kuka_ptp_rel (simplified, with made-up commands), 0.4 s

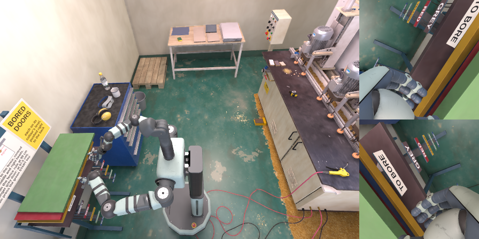R joints 92 29 95 84 57 31 125, 689 -106 286, 98 18 -7, -7 1 -100, 30, tips 13 18 104, 17 60 105, 3 60 105, -10 61 102. L joints 92 21 91 78 55 35 127, 701 74 274, 99 -14 -5, 5 -2 100, 30, tips 12 -18 104, 17 -61 105, 4 -61 106, -10 -61 103. Torso joints 825. Base. Camera -105 519 1452, 9 -64 -77, -100 -4 -8

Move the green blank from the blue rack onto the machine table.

R: PTP_REL {A1 1.69, A2 -5.82, A3 -0.53, A4 -14.30, A5 0.38, A6 -7.13, A7 -5.00}
R: GRIP(30.6)
L: PTP_REL {A1 1.24, A2 -6.13, A3 0.09, A4 -14.66, A5 -0.05, A6 -7.42, A7 -4.99}
L: GRIP(30.2)
